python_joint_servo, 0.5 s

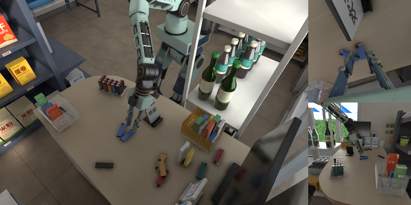R joints -5 58 43 81 -72 45 -104, 645 318 56, 42 4 -91, -1 100 4, 34. Torso joints 383. Base. Camera 923 775 866, -43 -47 -77, -74 67 0
arm.servo_j([-0.094, 1.018, 0.754, 1.419, -1.252, 0.793, -1.808])
arm.gripper.move(0.034)
torso.move(0.383)
base.move(0.000, 0.000, 0.000)

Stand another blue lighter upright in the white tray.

arm.servo_j([-0.125, 1.051, 0.734, 1.393, -1.271, 0.803, -1.855])
